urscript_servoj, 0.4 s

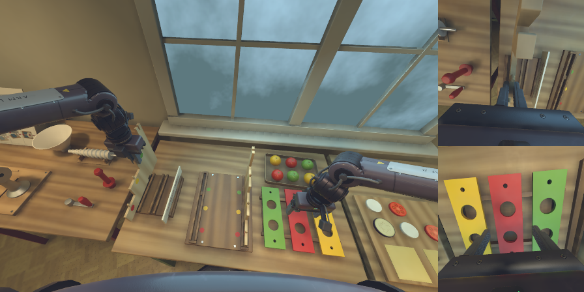R joints 90 70 -123 117 -60 -14 139, 349 -307 81, 0 0 -100, 10 99 0, 88. L joints 108 52 -123 94 -70 10 -56, 505 312 195, 0 -1 -100, -11 -99 1, 9. Torso joints 859. Base. Head 0 50. Camera 133 1 725, 64 0 -77, 0 -100 0
servoj([1.5730, 1.2193, -2.1549, 2.0392, -1.0389, -0.2499, 2.4262]) # right
rq_move(51) # right
servoj([1.8819, 0.9037, -2.1482, 1.6325, -1.2200, 0.1714, -0.9747]) # left
rq_move(235) # left
set_torso([0.859])
set_base([0.000, 0.000, 0.0000])
set_head([0.0002, 0.8728])

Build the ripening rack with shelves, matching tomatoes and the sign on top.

servoj([1.5704, 1.2171, -2.1558, 2.0361, -1.0353, -0.2504, 2.4249]) # right
servoj([1.9165, 0.8086, -2.0528, 1.8126, -1.2754, 0.1587, -0.6943]) # left
rq_move(254) # left
set_torso([0.860])
set_base([0.000, 0.000, 0.0002])
set_head([0.0015, 0.8730])
